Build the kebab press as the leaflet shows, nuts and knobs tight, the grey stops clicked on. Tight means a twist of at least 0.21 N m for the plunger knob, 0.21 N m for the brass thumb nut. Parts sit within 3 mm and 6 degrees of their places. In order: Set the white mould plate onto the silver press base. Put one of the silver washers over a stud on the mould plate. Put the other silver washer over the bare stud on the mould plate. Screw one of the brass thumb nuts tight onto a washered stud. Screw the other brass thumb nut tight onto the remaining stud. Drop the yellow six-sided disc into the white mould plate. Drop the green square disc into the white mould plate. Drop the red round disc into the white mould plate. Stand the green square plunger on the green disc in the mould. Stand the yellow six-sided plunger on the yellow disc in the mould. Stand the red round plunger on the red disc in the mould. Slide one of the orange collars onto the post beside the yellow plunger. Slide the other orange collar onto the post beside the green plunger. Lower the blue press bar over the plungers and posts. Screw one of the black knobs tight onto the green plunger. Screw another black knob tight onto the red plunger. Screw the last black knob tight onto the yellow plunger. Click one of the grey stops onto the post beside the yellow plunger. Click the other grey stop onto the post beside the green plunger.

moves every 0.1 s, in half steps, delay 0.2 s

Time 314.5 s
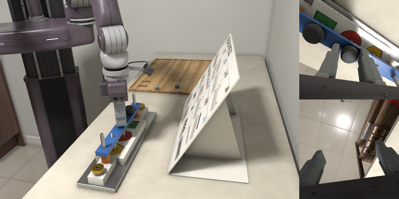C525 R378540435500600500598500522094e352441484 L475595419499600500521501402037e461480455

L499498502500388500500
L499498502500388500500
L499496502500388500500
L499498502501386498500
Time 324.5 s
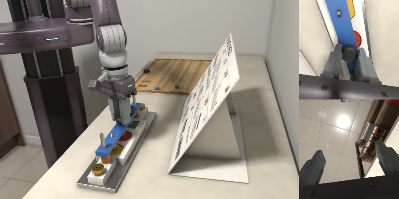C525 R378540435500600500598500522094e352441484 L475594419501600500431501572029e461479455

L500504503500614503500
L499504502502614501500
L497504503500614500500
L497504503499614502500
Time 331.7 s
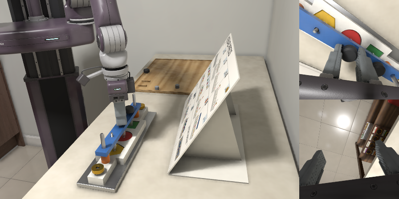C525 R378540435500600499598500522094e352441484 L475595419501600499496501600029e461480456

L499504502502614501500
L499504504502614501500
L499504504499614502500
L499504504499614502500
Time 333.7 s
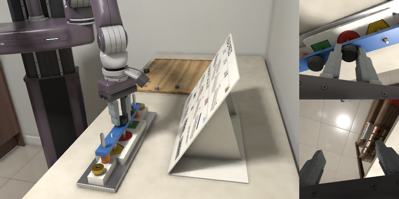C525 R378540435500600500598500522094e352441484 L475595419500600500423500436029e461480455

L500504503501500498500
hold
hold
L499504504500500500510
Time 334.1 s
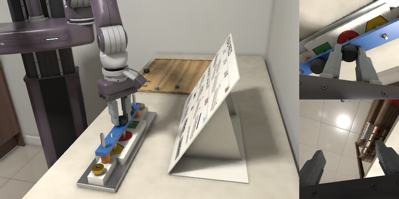C525 R378540435500600499598500522094e352441484 L475595419500600501420500440029e461480455

L499504504500500500508
hold
hold
L499496502500492500500
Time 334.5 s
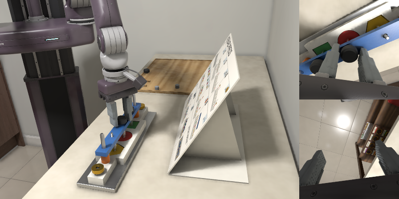C525 R378540435500600500598500522094e352441484 L475595419500600501420500440037e461480455

L499496502500454500500
L499498502501412498500
L499498502501392498500
L499498502498388499500
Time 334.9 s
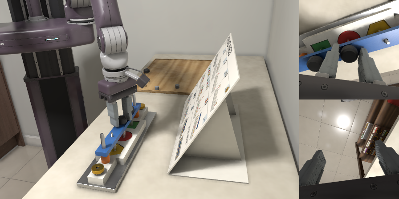C525 R378540435500600499598500522094e352441484 L475595419499600501435500424037e461480455

L499498502498386499500
L499498502500386500500
L499498502500388500500
L499498502501388498500
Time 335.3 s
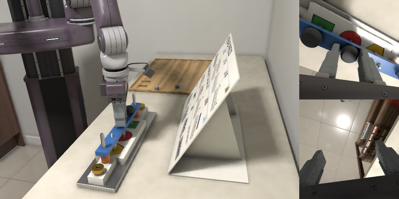C525 R378540435500600500598500522094e352441484 L475595419499600500511500401037e461480456

L499498502501386498500
L499498502500386500500
L499498502500388500500
L500496503500388500500
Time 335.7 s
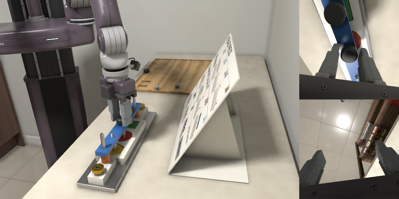C525 R378540435500600500598500522094e352441484 L475595419500600500580500440037e461480455

L499496502500388500500
L499498502500386500500
L499498502500386500500
L499498502500388500500
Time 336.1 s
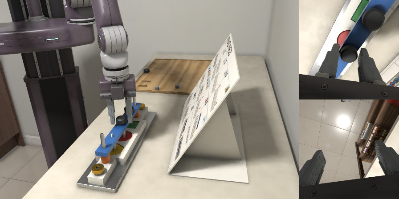C525 R378540435500600500598500522094e352441484 L475595419499600499598501518037e461480456

L499498502501388498500
L499498502501388498500
L499496502498386499500
L500496503498386499500
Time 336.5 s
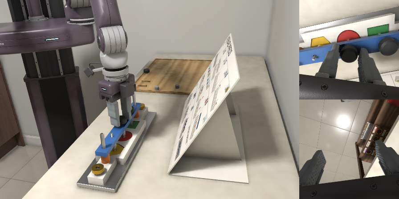C525 R378540435500600500598500522094e352441484 L475595419500600500554500584037e461480456

L500498503500388500500
L499498502500388500500
L499498502500386500500
L499498502500386500500
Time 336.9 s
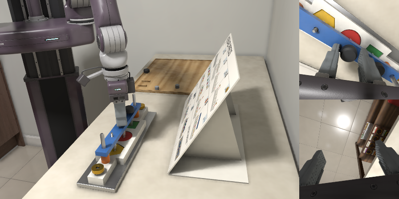C525 R378540435500600500598500522094e352441484 L475595419500600500475500597037e461480456

L499498502500388500500
L499498502500388497500
L499498502500388497500
L499498502500394500463
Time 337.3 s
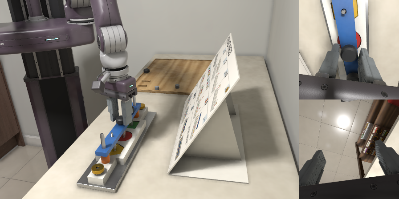C525 R378540435500600500598500522094e352441484 L475595419500600500412500548037e461480456

L499496502500432500500
L500498503500474500500
hold
L500498503500508500500
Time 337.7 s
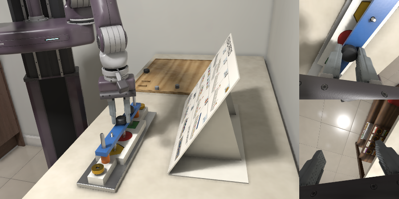C525 R378540435500600500598500522094e352441484 L475595419500600501401500489029e461480456

L499500502500546500500
L499502502500588500500
L499504502500610500500
L499504502500614500500
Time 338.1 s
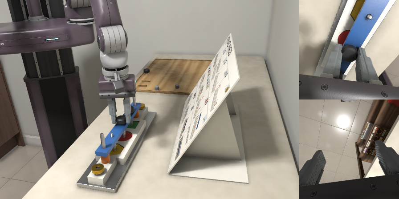C525 R378540435500600499598500522094e352441484 L475595419500600501401500510029e461480456

L499504502500614500500
L500504503499614502500
L500504503499614502500
L499504502500614500500
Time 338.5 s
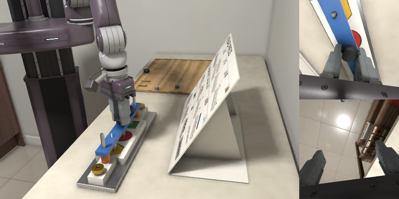C525 R378540435500600500598500522094e352441484 L475595419501600500440500580029e461480455

L499504502500614500500
L499504502500616500500
L499504502499614502500
L499502502500614500500
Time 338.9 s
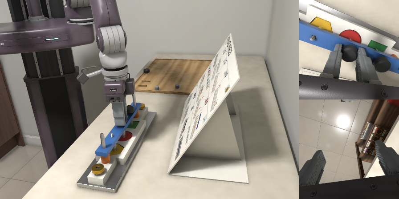C525 R378540435500600499598500522094e352441484 L475595419501600499517500598029e461480456

L500502503502614501500
L497504503502616501500
L499504504499614502500
L499504504499614502500
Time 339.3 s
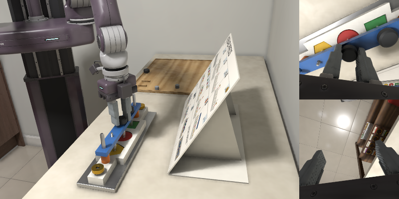C525 R378540435500600500598500522094e352441484 L475595419500600500584500554029e461480456

L497504503500614500500
L497504503501616498500
L499504504502616501500
L500504503502614501500
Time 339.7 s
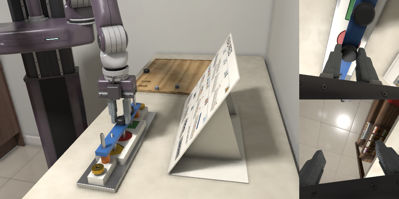C525 R378540435500600499598500522094e352441484 L475595419500600499597500474029e461480456

L499504504500614500500
L499504504500614500500
L499504504502614501500
L499504504502614501500
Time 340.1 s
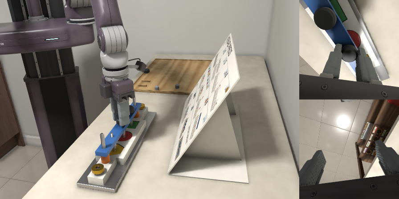C525 R378540435500600499598500522094e352441484 L475595419499600499546500411029e461480456

L499504504500616500500
L500502503500610500500
L500502503500572500500
hold
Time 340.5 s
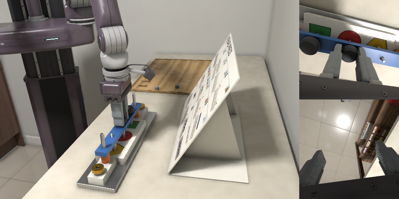C525 R378540435500600500598500522094e352441484 L475595419499600500468500405029e461480456

hold
hold
L499502504501504498510
L499502504501504498509
hold
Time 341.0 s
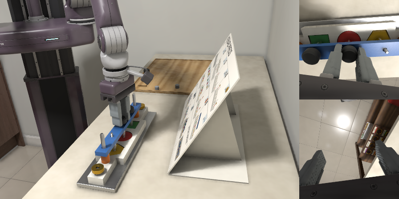C525 R378540435500600500598500522094e352441484 L476595419499600500449500414029e461480456

hold
hold
hold
L499488502
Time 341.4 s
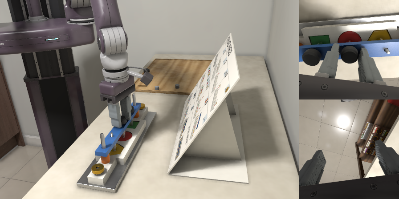C525 R378540435500600500598500522094e352441484 L476596419500600501448501415038e461481455

L500476503500498500500
L515464508500492500500
L532460518500482500500
L555462538500464500500
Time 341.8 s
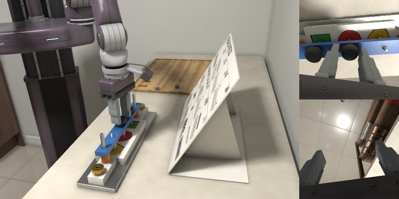C525 R378540435500600500598500522094e352441484 L476592419500600501449501414038e461479456

L572470558500446500500
L574480576500432500500
L570490591500424500500
Re501502498 L560496598501422498500e545478545
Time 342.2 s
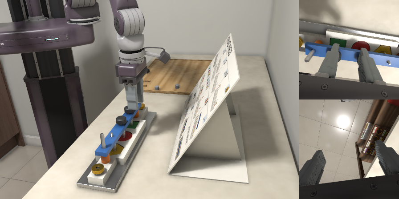C525 R378540435500600500598500522094e352441484 L488585428500600500476500403038e467473463

L552502599501420498500
L540506594503420500500
L533508590503420500500
L528508592501420498500
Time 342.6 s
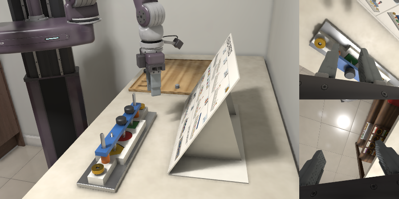C525 R378540435500600500598500522094e352441484 L501585448499600499533500405038e476468473

L526512598501420498500
L522512596501422498500
L517514592503420500500
L514514587503420500500
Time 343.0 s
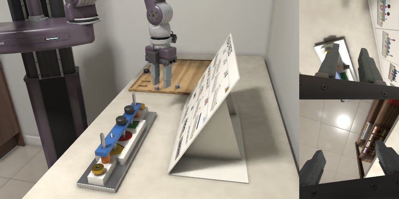C525 R378540435500600500598500522094e352441484 L507588467499600499579500439038e483467483

L511514587501420498500
L508512585501420498500
L505512582501420498500
L503514585503422500500
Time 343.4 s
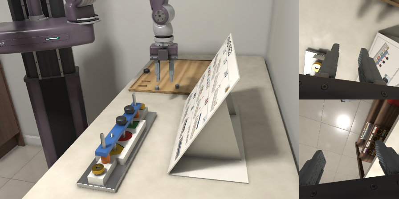C525 R379540435500600500598500522094e352441484 L511591485500600499600500492038e488468494

L501514589503422500500
L499516592500420500500
L496516592500420500500
L493514590503420500500
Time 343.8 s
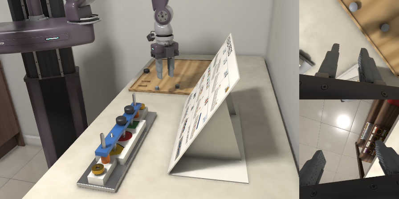C525 R379540435500600500598500522094e352441484 L512594503500600499588501547038e492469505

L490514587503420500500
L487514590501420498500
L484514597501420498500
L478514601502420501500
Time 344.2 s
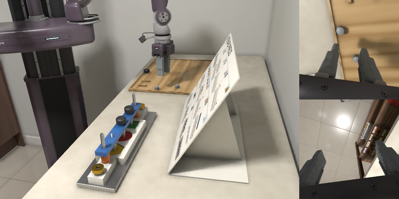C525 R379540435500600500598500522094e352441484 L511597522500600499548501588038e495471519

L472516601502420501500
L467514601503420500500
L462512600503420500500
L454510601502426501500
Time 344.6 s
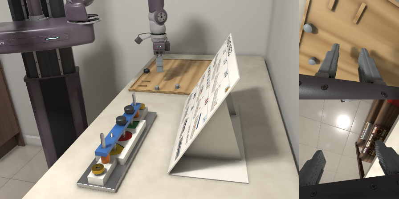C525 R379540435500600500598500522094e352441484 L507600542500600499493501600038e494474536

L451508598500432500500
L452506585501444498500
L457504566503458500500
L466502545502472501500
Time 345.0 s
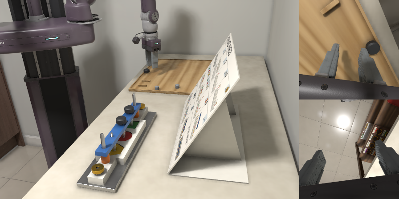C525 R378540435500600499598500522094e352441484 L498602563500600499444501583038e488476554

L478500526502482501500
L489500512
hold
hold
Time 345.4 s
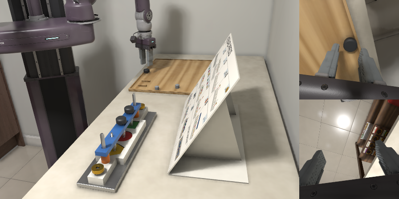C525 R378540435500600499598500522094e352441484 L492602572500600500430500571038e482476562

hold
L496498499
hold
L497502497
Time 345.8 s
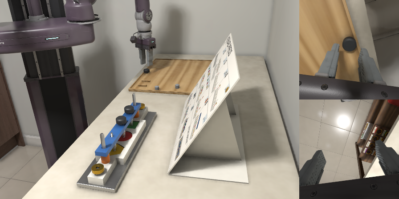C525 R378540435500600499598500522094e352441484 L492603572500600500430500571038e482477563

L497508497
L497518497
L497526497500498500500
Re498500499 L497530497e502530501
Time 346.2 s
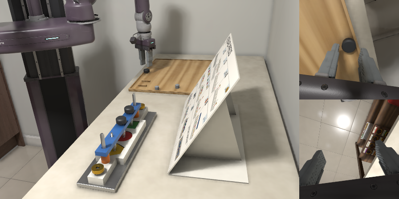C525 R378540435500600499598500522094e352441484 L492604572500600500430500571038e482477563

Re500498500 L497528497e497530497
L498518499501500498500e498518499
Re501496498 L498508499e500512497
L498504499e500504497
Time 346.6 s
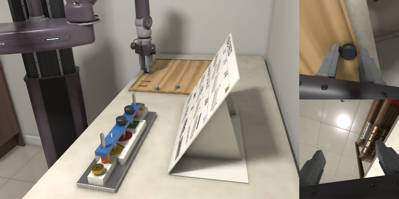C525 R379540435500600499598500522094e352441484 L491610572500600500429500571038e483483564

Le498502499
L498498499
hold
hold
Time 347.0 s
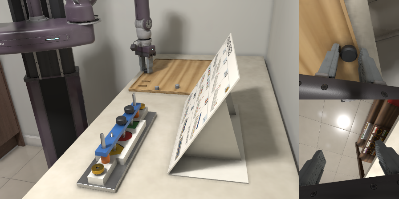C525 R378540435500600499598500522094e352441483 L491611572500600500429500571038e483485563

L498498499500500500463
hold
hold
hold
hold
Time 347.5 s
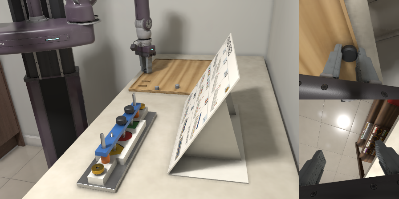C525 R378540435500600499598500522094e352441483 L491611572500600500429500571029e483485563

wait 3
L498498496
hold
L497498497
hold
hold
L498488499
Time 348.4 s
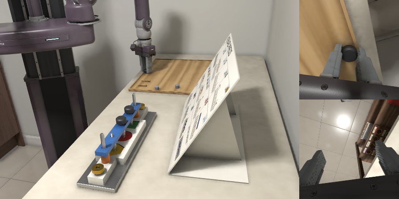C525 R378540435500600499598500522094e352441483 L491611571500600500429500571029e483485563

L501476496
L519474479500504500500
L536478457500506500500
L545478431500508500500
